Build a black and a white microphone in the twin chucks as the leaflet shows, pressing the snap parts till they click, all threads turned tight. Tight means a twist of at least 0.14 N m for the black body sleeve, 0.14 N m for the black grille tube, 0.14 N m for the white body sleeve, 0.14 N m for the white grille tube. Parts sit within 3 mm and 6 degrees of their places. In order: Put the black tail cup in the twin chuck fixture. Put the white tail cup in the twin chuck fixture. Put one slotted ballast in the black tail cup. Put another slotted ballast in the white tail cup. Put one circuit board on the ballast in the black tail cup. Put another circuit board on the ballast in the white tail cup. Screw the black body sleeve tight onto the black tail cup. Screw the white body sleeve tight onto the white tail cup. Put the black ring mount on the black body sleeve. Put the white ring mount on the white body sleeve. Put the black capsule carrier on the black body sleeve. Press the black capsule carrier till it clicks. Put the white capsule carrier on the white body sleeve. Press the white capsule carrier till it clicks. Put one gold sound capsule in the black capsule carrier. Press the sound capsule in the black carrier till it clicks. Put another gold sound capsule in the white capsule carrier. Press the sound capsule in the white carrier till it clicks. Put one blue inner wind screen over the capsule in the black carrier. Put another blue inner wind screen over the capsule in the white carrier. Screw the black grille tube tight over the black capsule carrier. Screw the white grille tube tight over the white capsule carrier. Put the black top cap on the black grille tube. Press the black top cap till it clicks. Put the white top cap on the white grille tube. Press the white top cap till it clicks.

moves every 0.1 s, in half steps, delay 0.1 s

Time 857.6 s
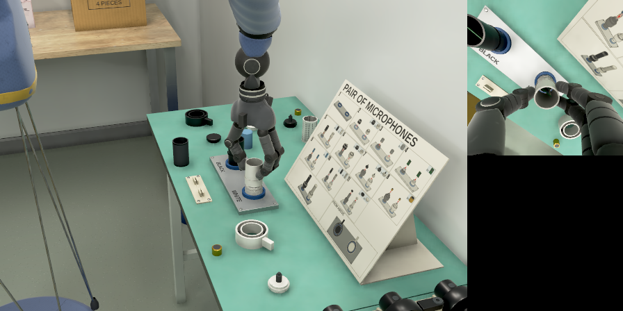C529 R512670551503600499582497443034t500471676i515528678m485528678e501528460

R498498502
hold
R498502502t500504499i500496499e499514496
R498504502t500503499e498524489
R498504500i500497499e496530487
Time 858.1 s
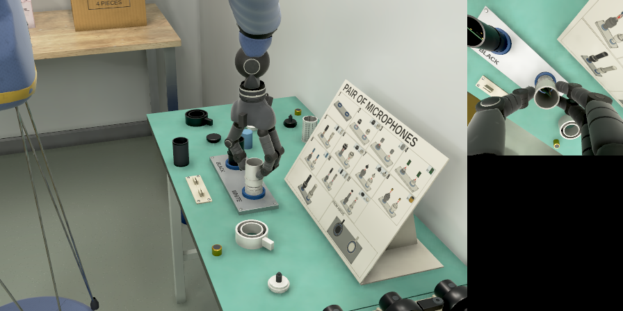C529 R512671551503600499582497443035t500471676i515528678m485528678e501530459

R498502500e496524487
R496504501t500503500
R498500502i500497500m500498500
R498500502
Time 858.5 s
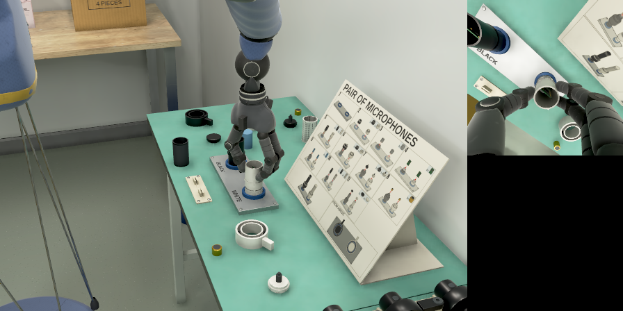C529 R512672551503600499582497443035t500471676i515528678m485528678e501533458

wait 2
Rt500502499i500498499m500498499
Rt500501500i500499500m500499500
Rt500499500i500501500m500501500
Rt500498500i500502500m500503500
R498500502t500496500i500504500m500504500
Rt500496500i500505500m500505500
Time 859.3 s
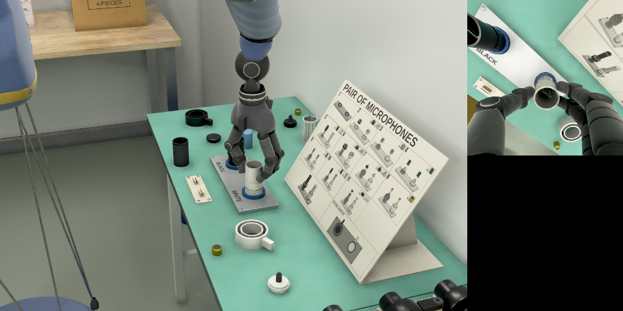C529 R512673551503600499582497443039t500469677i515530678m485531678e501533458

Rt500496500m500503500
Ri500502500
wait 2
R498500502
R498512502500498502500
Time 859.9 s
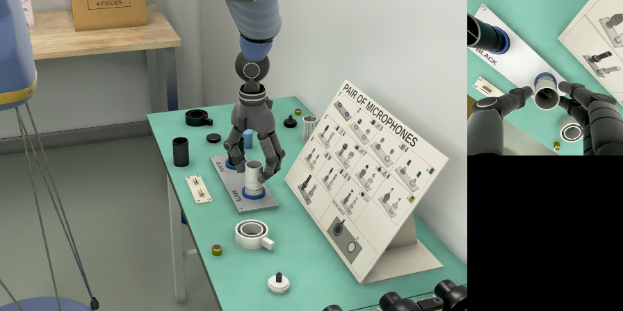C529 R512673551503600499582497443047t500465677i515534678m485534678e501533459

R498526500502496502500
R500532500502494502500
R500530500502494502500
R498516502
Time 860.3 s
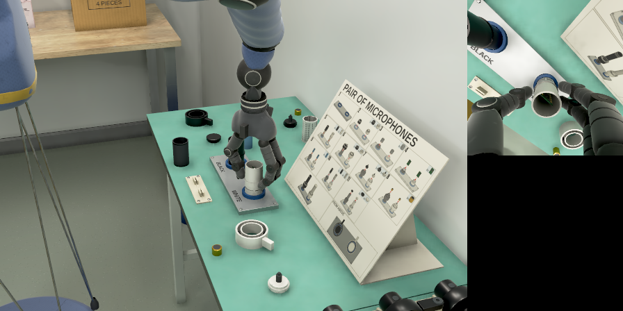C529 R512679551501600500584499446047t500465677i515534678m485534678e502537459

hold
hold
R498496502
Rt500505500i500495500m500496500
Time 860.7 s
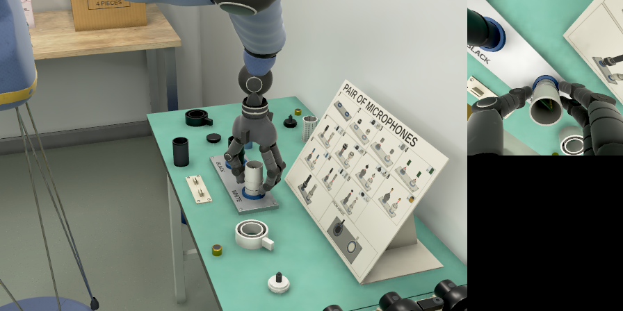C529 R512680551500600500585500447047t500465677i515534678m485534678e502538459

R498498502i500494500m500495500
Rt500506500i500494500
Rt500506500i500494500m500495500
R496496501t500501500i500494500m500495500
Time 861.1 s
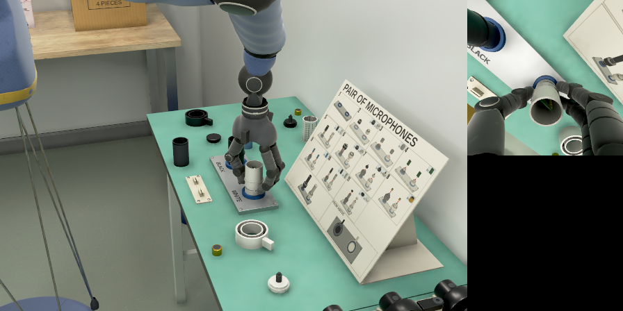C529 R512680551500600500585500447036t500470677i515528679m485529678e502538459

Rt500502499i500498499m500499500
Rt500505498i500496498m500497499
Rt500508497i500494497m500495498
Rt500509497i500493498m500494498
hold
R498496502500504500500t500508498i500493498
R498496502500530500500
R498496502500558500500
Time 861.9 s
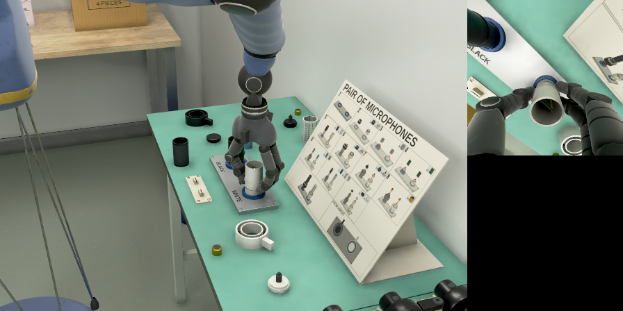C529 R512681551500600500582500443034t500471676i515528678m485528678e501538459

R500498502500578500500e497514493
R500498502500590502500
R500498502500596500500
R500498502500596500500e496518491
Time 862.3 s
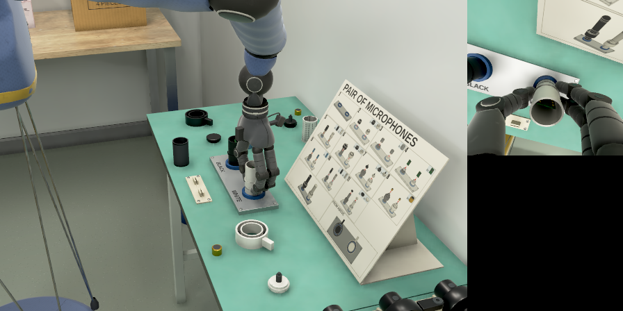C529 R512681551500600500535500406034t500472676i515528678m485528678e501542457

R500498502500596500500
R500498502498594500500
R500498500498594500500e497516493
R498498500500596500500
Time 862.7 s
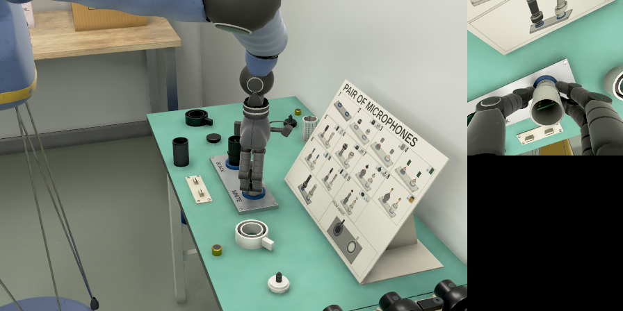C529 R513681551500600500464500407034t500472676i515528678m485528678e500545456

R498498500500596500500
R498498500500596500500e495514493
R498498500498596500500
R498498500498596500500
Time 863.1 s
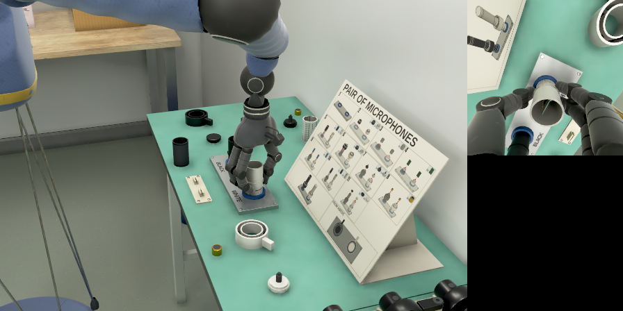C529 R513681551500600500411500455034t500472676i515528678m485528678e499548455

R498498500500596500500e494514489
R498498500500594500500
R498498500500596500500
R496498499500596502500
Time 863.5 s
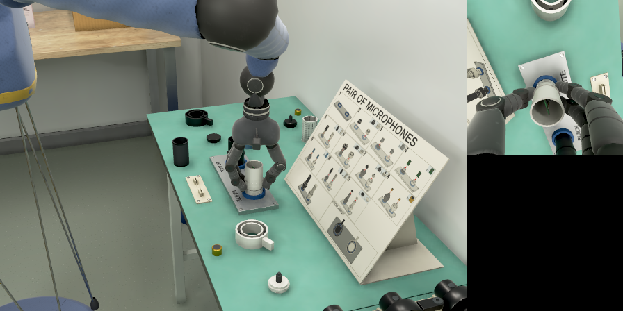C529 R513681551500600500403500525034t500472676i515528678m485528678e498551453

R496498499498596502500e497514495
R496498499498596500500
R496498501498596500500e496512491
R496498501500596500500
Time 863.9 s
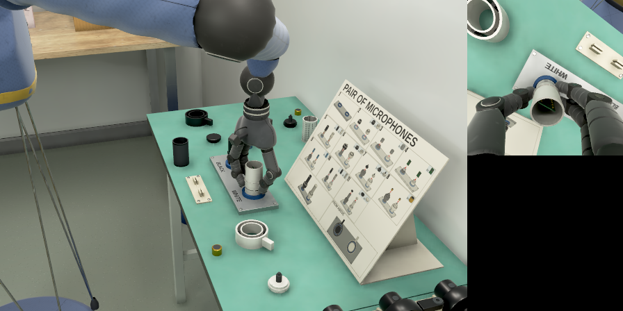C529 R512681550500600500445500584034t500472676i515528678m485528678e497554452

R496498501500594500500e495512493
R496498501500596500500
R496498501500596500500
R496498501500594500500e496510497
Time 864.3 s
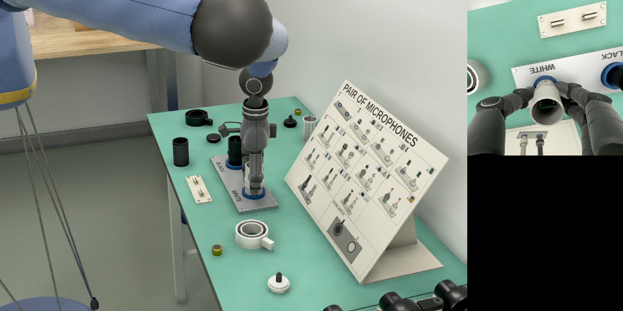C529 R512681550500600500515500599034t500472676i515528678m485528678e496557450

R496498501500594502500
R497498504500594502500
R497498504498592500500e498510498
R496498501498582500500
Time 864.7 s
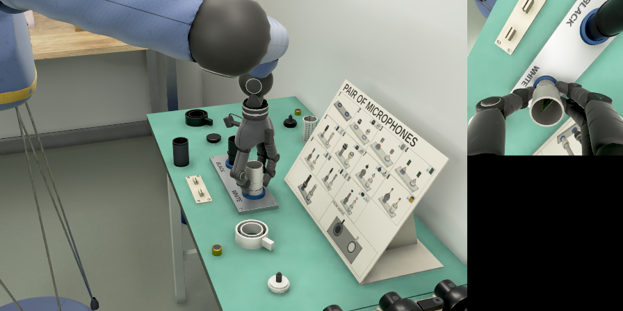C529 R512681551500600500576500565034t500471676i515527678m485528678e496559451

R498498502500566500500
R498498502500548500500
R498498502500532500500
R498498502500516500500
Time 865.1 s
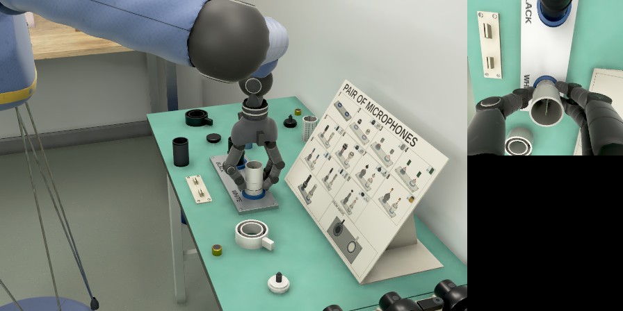C529 R512681551500600500597500525034t500472676i515528678m485528678e496560450

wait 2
Rt500505499i500496499m500496499
Rt500501500i500499500m500499500
Rt500499500i500501500m500501500
Rt500498500i500502500m500503500
Rt500497500i500503500m500503500
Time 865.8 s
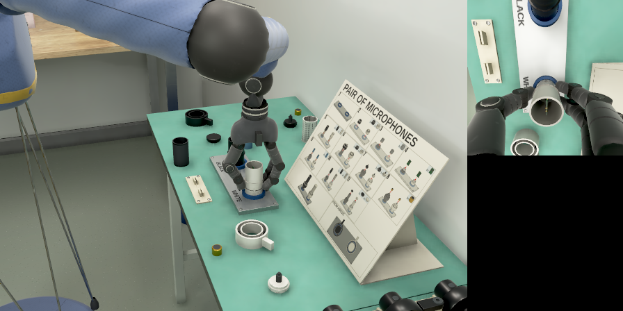C529 R512681551500600500598500521038t500469677i515529678m485530678e496560450

hold
Rm500501500
Rt500499500i500501500
R498496502500490500500t500499500i500501500
R498496500500454498500e500494500
R498496500500422498500
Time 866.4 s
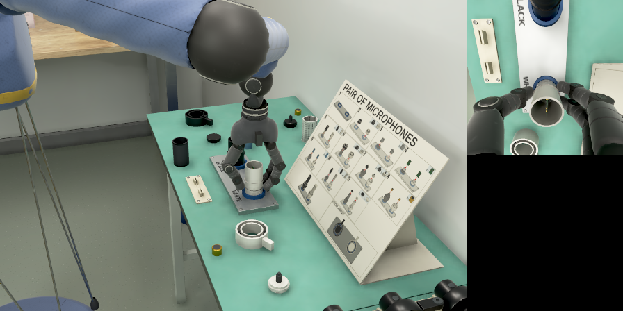C529 R512681551500600500596500528042t500467677i515532678m485532678e496560450

R498496500500410500500e502488500
R498498500500408500500
R500496500500406500500
R500496500500406500500e502488500
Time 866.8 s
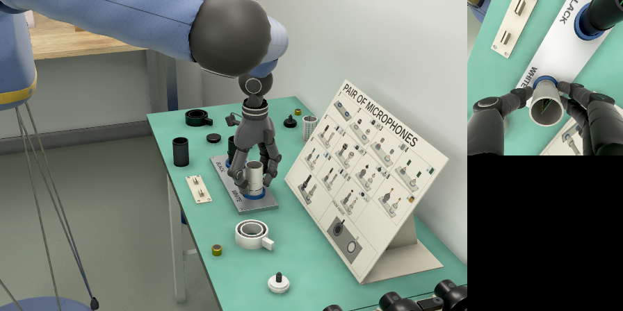C529 R512681551500600500556500583042t500467677i515532678m485532678e496558451

R500496502500406500500
R500496502500404498500
R498498500500404500500e502488500
R498496500500404500500
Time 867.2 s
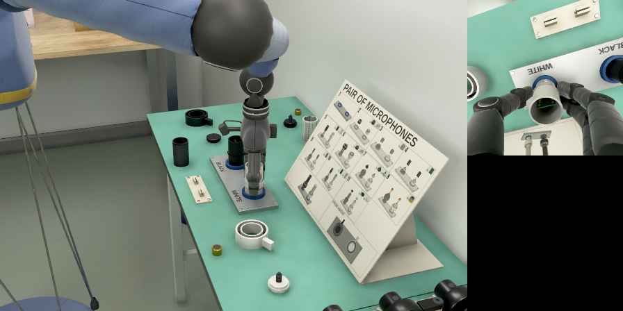C529 R512681550500600500487500599042t500467677i515532678m485532678e497555452

R500496502500402498500
R498498502500402500500e503490505
R499496504500404500500
R499496504502406500500e502484500
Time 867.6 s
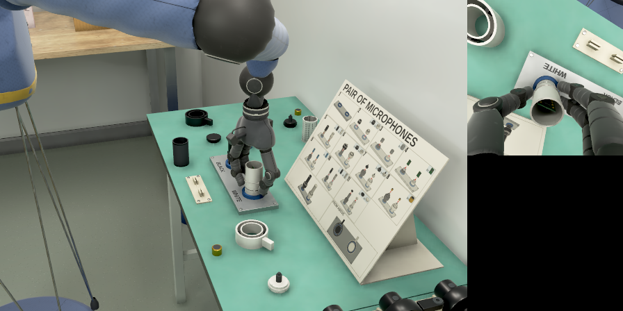C529 R513681551500600500424500565042t500467677i515532678m485532678e498552453

R498498502502404500500
R498496502500404498500
R497496504500404498500e503488505
R497496504500404500500
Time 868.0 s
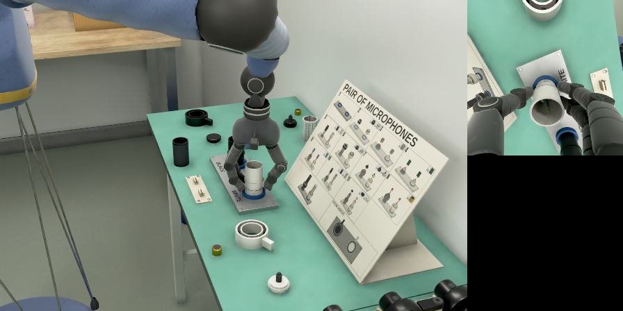C529 R513681551500600500400500497042t500467677i515532678m485532678e499549454

R498498502500404500500
R498498502500404500500e502490500
R498496502502404498500
R497496504502402498500e502484502
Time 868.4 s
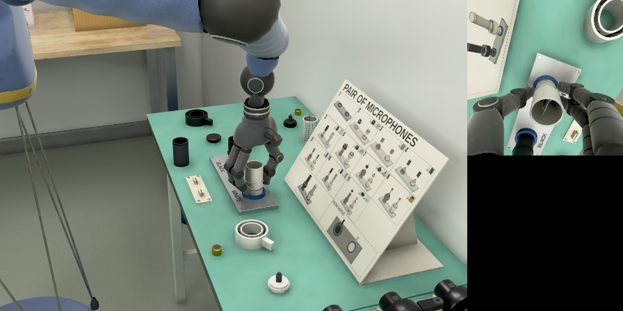C529 R513681551500600500428500431042t500467677i515532678m485532678e500546455

R495498503500404500500
R495496503500404500500
R496496501500404500500e503486505
R496498499500404500500
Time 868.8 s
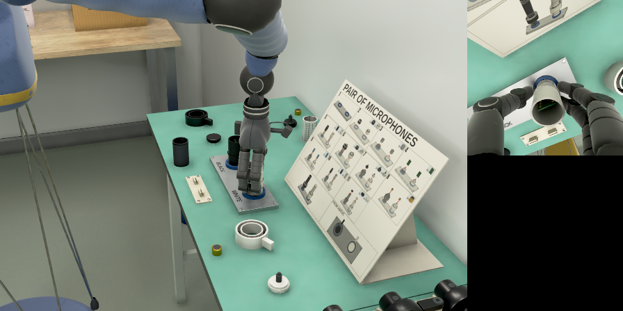C529 R512681551500600500493500400042t500467677i515532678m485532678e501543457

R496496501500404498500
R496498499500422500500e501488504
R498496502500462500500
R496496501500490500500
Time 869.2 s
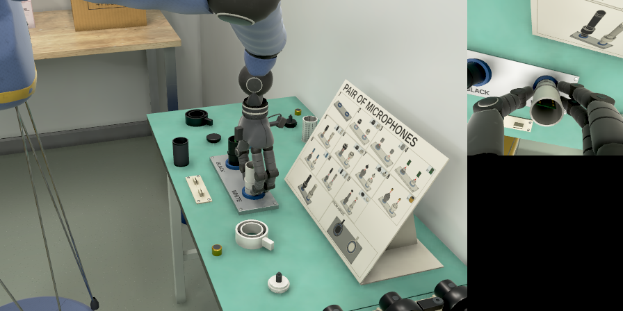C529 R512681551500600500552500415042t500467677i515532678m485532678e501540459

hold
hold
Rt500505500i500495500m500495500
hold
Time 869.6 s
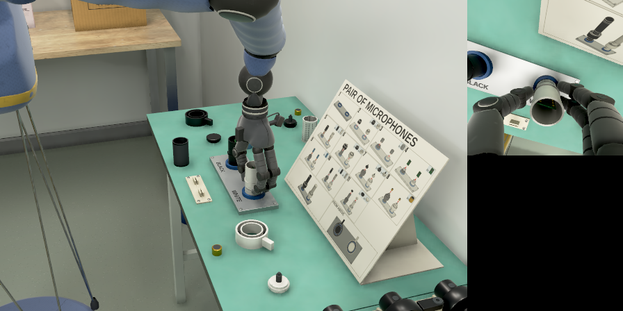C529 R512681551500600500553500415041t500468677i515531678m485531678e501540459

Rt500505500i500495500
Rt500501500i500499500m500499500
Rt500504499i500497499m500498499
Rt500507498i500495499m500495499
Rt500509497i500493498m500493498
hold
Ri500493498m500493498
hold
R498496502500514500500
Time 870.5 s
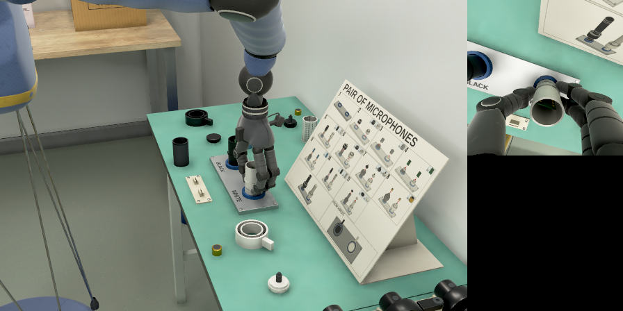C529 R512681551500600500553500415034t500472676i515528678m485529678e501540459

R498498502500540500500
R498498500500566500500
R500498500500584500500e496516491
R500498500500592500500
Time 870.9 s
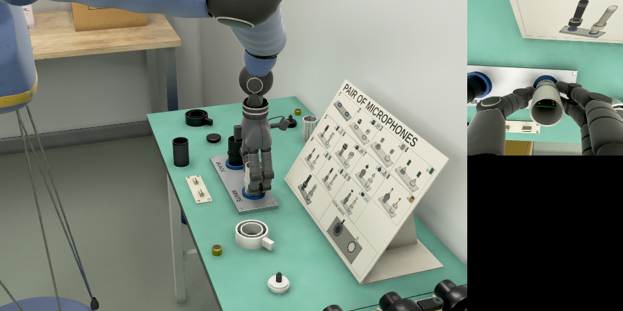C529 R512681551500600500511500401034t500472676i515528678m485528678e501543457

R500498500500594500500
R498498500498596500500e497516491
R498500500498596500500
R500500500500596500500
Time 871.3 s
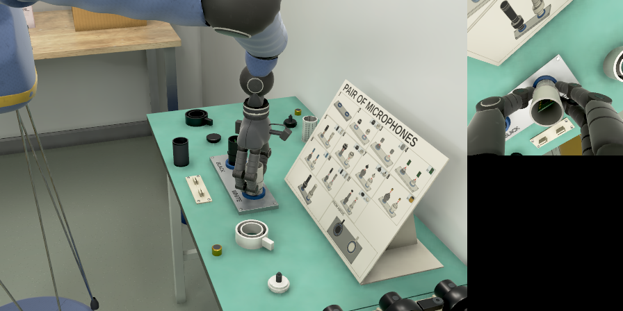C529 R513681551500600500442500419034t500471676i515527678m485528678e500546456

R498498500500594500500e496512491
R498498500498594500500
R498498500498594500500
R498498500500594500500
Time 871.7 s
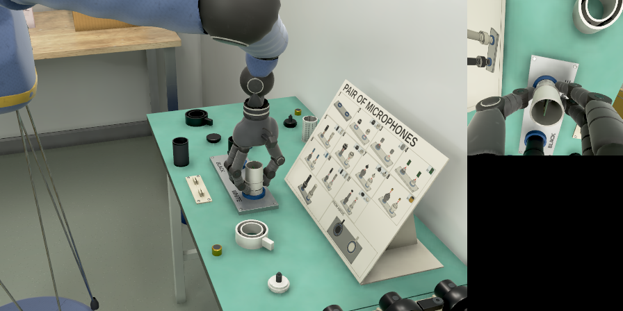C529 R513681551500600500403500477034t500472676i515528678m485528678e499549454

R498500498500596500500e494514489
R496498497500596500500
R496498499498596500500
R496498499498596502500e497516495
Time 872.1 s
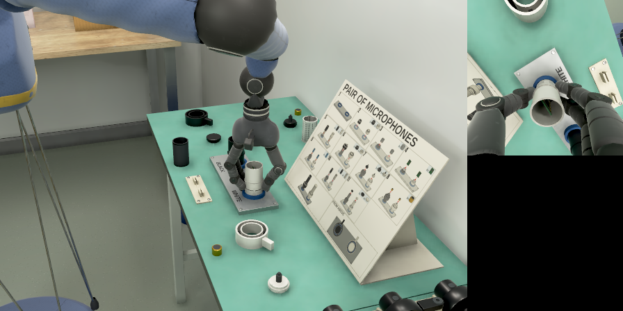C529 R513681551500600500412500547034t500472676i515528678m485528678e498552453

R496498499500596502500
R496498499500594500500e495510493
R496498499500594500500
R496498501500594500500
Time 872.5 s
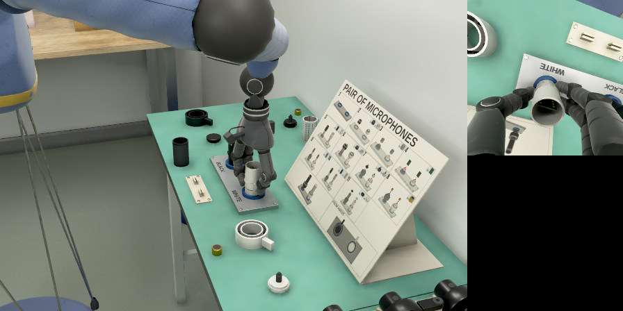C529 R512681550500600500465500594034t500472676i515528678m485528678e497554451

R496498501498596500500e497516495
R496498501498594500500
R496498501500594500500e496510497
R496498501500596500500
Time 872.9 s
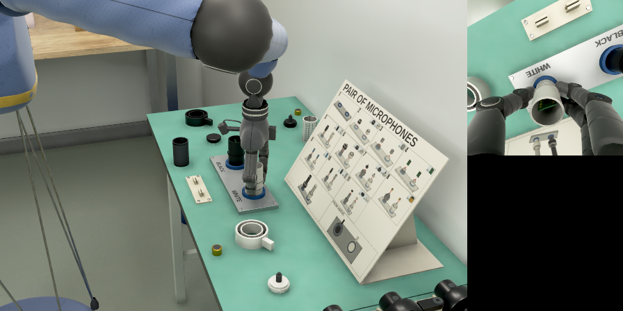C529 R512681550500600500536500593034t500472676i515528678m485528678e497557451

R496498501500596500500
R496498501500592500500e496512497
R496498501500584500500
R497498504500570500500
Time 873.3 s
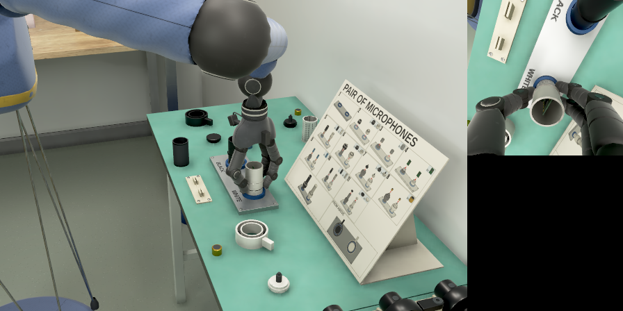C529 R512681551500600500587500549034t500472676i515528678m485528678e496559450

R498498502500554502500
R498498502500536500500
R498498502500520500500
R498498502500508500500
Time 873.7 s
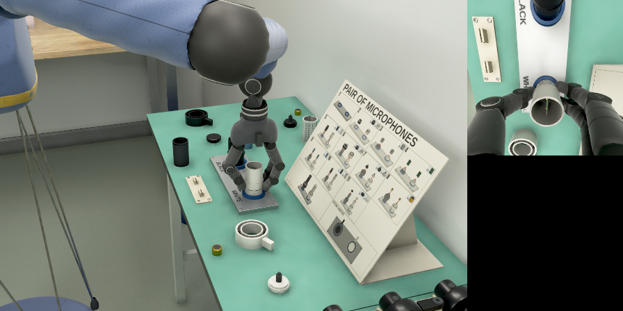C529 R512681551500600500598500521034t500472676i515528678m485528678e496561450

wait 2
Rt500505499i500496499m500496499
Rt500501500i500499500m500499500
Rt500499500i500501500m500501500
Rt500497500i500503500m500503500
Ri500503500m500503500
hold
Rt500498500i500502500
